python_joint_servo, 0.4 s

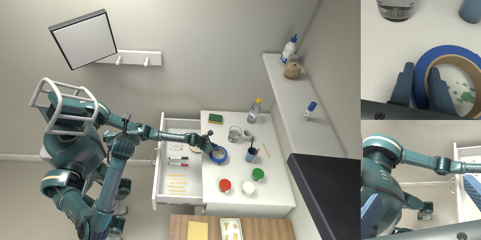R joints 120 40 -60 86 -30 91 -22, 314 -83 1421, -21 77 -60, 97 22 -6, 110. L joints 55 0 -14 42 -14 -51 -147, 766 223 905, 74 22 -63, 27 -96 -2, 20. Torso joints 413. Camera 534 -665 2179, 0 66 -76, 100 3 3
right.servo_j([2.087, 0.701, -1.045, 1.508, -0.530, 1.595, -0.376])
right.gripper.move(0.110)
left.servo_j([0.959, -0.002, -0.253, 0.730, -0.252, -0.894, -2.558])
left.gripper.move(0.020)
torso.move(0.413)

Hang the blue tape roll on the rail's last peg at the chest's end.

right.servo_j([2.087, 0.701, -1.045, 1.511, -0.530, 1.594, -0.375])
left.servo_j([0.846, 0.021, -0.224, 1.209, -0.296, -1.221, -2.623])
left.gripper.move(0.000)
